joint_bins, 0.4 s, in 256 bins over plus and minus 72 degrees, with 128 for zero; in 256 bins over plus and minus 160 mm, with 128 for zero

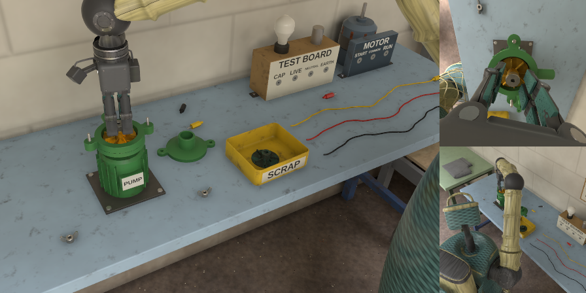R joints 143 -13 37 75 -14 -68 168, 745 220 962, 1 0 -100, 81 -58 0, 38. Torso joints 414. Camera 108 717 1519, 47 -63 -62, -78 -63 5

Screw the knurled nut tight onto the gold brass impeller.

120 137 143 128 107 124 69 86 129
